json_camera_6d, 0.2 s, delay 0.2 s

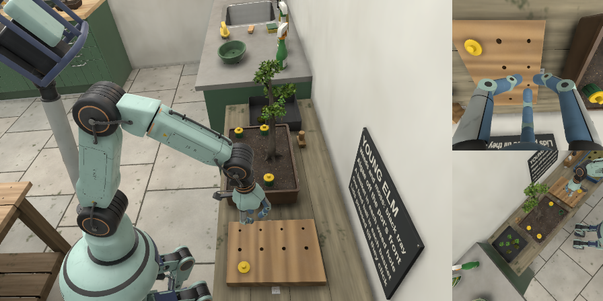R 87 202 921, 22 69 69, 52 -68 52, 22, tips 0 -19 146, 16 10 147, -17 10 147. Base. Camera 911, -12 -73 -68
{"arm": {"position": [0.087, 0.202, 0.921], "rotation": [-0.827, -0.244, 0.507, 0.518, -0.682, 0.517], "gripper": 0.022, "thumb": [0.000, -0.019, 0.146], "index": [0.016, 0.010, 0.147], "middle": [-0.017, 0.010, 0.147]}, "base": [0.000, 0.000, 0.000]}

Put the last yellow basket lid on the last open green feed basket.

{"arm": {"position": [0.061, 0.288, 0.867], "rotation": [-0.837, -0.279, 0.472, 0.529, -0.633, 0.565], "gripper": 0.022, "thumb": [0.000, -0.018, 0.146], "index": [0.015, 0.010, 0.146], "middle": [-0.018, 0.011, 0.147]}, "base": [0.000, 0.000, 0.000]}
